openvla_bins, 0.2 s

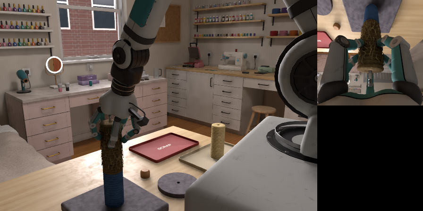R -134 82 758, -27 81 51, -95 -32 1, 60, tips 0 -38 147, 37 -12 147, 22 29 147, -23 32 146, -33 -11 148. Camera 519, -1 -97 -25

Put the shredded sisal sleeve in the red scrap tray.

128 128 128 128 128 128 66 128 139 124 115 132 122 120 116 121 136 116 123 139 132 122
